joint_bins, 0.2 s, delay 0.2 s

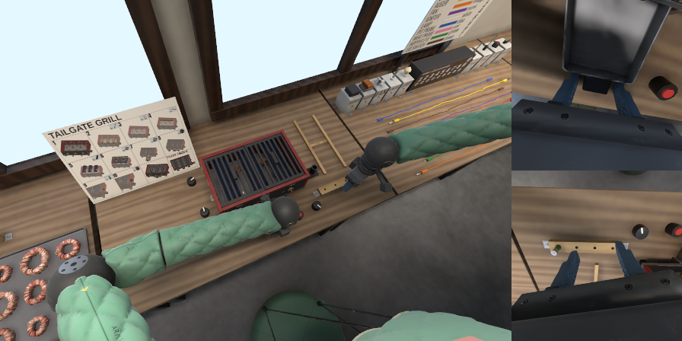R joints 86 66 -120 131 -116 66 -123, 507 -311 129, 0 0 -100, -24 97 0, 60. L joints 59 30 -102 118 -128 80 93, 487 -9 22, 0 0 -100, -1 -100 0, 56. Torso joints 908. Base. Camera 330 186 905, 41 -23 -88, -41 -91 4

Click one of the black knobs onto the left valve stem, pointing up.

128 128 128 128 128 128 128 139 127 126 117 132 73 137 146 130 128 128 128 128
